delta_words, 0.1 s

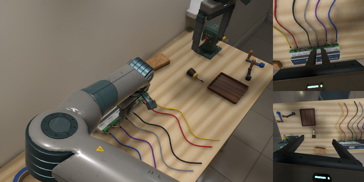R 271 544 732, 0 100 0, -80 0 -59, 128. L -38 731 537, -19 97 17, -67 0 -74, 19. Camera 797, 1 75 66, 100 -1 0

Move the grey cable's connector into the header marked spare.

R right 0 L left 1 down 5 away 1 tipaway 0
